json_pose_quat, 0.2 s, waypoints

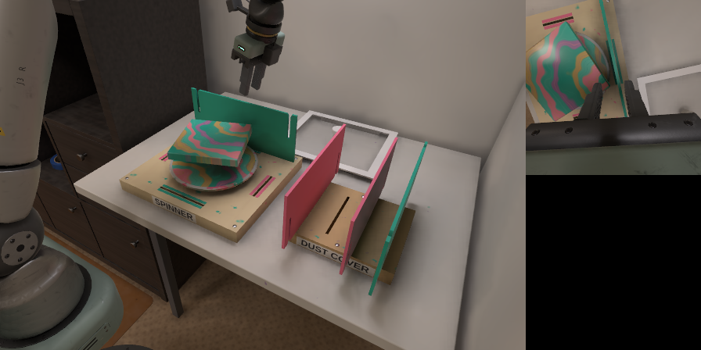R 560 -103 202, 4 26 -96, 99 -14 1, 31. Base. Camera -55 -499 507, 69 40 -61, 51 -86 0
{"arm": {"position": [0.560, -0.103, 0.202], "rotation": [0.086, -0.746, -0.652, -0.103], "gripper": 0.031}, "base": [0.000, 0.000, 0.000]}

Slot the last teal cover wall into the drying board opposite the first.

{"arm": {"position": [0.549, -0.145, 0.202], "rotation": [0.077, -0.795, -0.591, -0.113]}}
